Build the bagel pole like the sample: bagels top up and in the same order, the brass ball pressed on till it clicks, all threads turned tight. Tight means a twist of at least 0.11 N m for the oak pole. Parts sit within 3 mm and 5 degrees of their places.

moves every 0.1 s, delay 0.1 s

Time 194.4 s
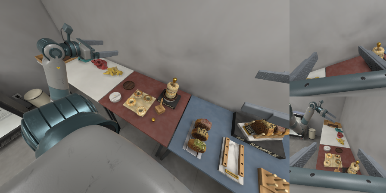C551 R571544294432528568568488573128e647591204 L449565397561530574574512434128e389620314

L503559521497502501500
L503562522497501501500
L503563522496501501500
L503563522496501502500
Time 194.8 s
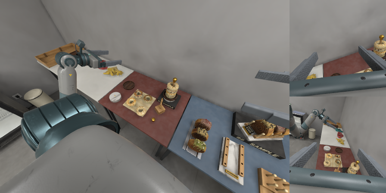C551 R571544294432528568568488573128e647591204 L450587405562533571573510432128e397631304

L503562521496501502460
L503562521496502502460
L503563522496501502460
L503563522495501502460
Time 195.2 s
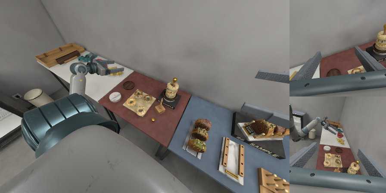C551 R571544294432528568568488573128e647591204 L451606412562537569571509431089e400635301

L503563522495501502460e516509501
L504562521495502502477e516508504
L504562521496502502500
L505562522496501502500
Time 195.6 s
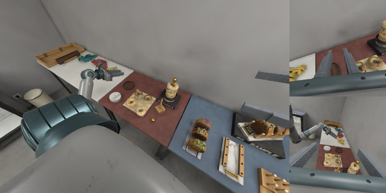C551 R571544294432528568568488573128e647591204 L453628420563542565570506429032e405638301

L505562522495501502500
L505562522495501502500e517503516
L505562521495501503500e518502519
L507562521495501503500e520502521
